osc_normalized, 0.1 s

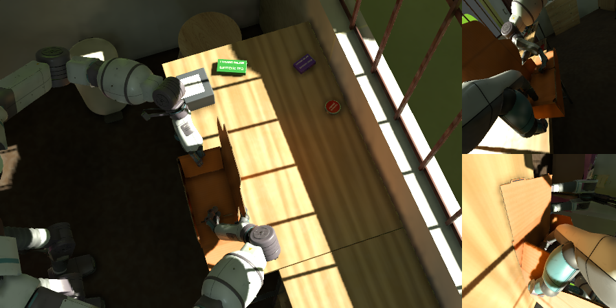R 732 -95 806, 21 83 -51, -96 7 -27, 63, tips 21 16 153, 30 100 154, 6 100 154. L 670 130 836, -1 -5 -100, -33 94 -4, 28, tips 22 -31 153, 21 -106 154, 8 -54 93. Base. Camera 618 -657 2644, 9 38 -92, 95 -30 -3

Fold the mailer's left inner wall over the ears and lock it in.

[0.000, 0.000, 0.000, 0.000, 0.000, 0.000, -0.15, 0.000, 0.000, 0.000, 0.000, 0.000, 0.000, 0.000, 0.000, 0.000, 0.012, -0.003, 0.000, -0.001, -0.011, -0.109, 0.53, 0.000, -0.018, -0.003, 0.000, 0.017, 0.000, 0.000, 0.000, -0.009, 0.000, 0.000, 0.000]
